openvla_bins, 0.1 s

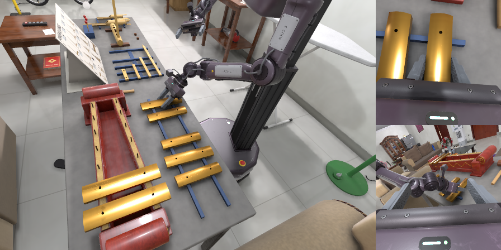R 4 -449 952, -25 74 -62, -94 -3 34, 110. L -126 -111 936, -67 67 31, -43 -70 58, 47. Base. Camera 1345, 11 -67 -73

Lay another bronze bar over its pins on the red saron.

128 128 128 128 128 128 255 129 123 123 128 128 128 85 128 128 128
